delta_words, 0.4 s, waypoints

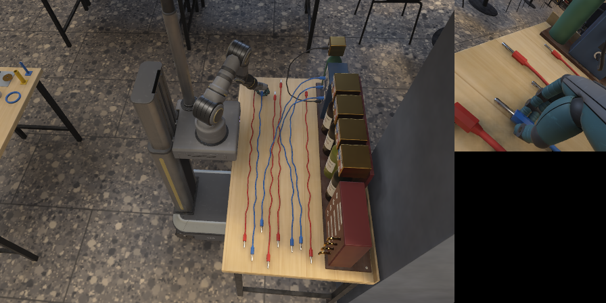R 110 1463 1268, 2 98 17, 100 -1 -5, 10, tips 12 29 104, 17 51 105, 4 51 104. Base. Camera 1476, -5 85 52, 100 5 0

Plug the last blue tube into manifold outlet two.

R left 1 down 2 tipleft 1 close 10t502519493i499488495m500495499 B500500500
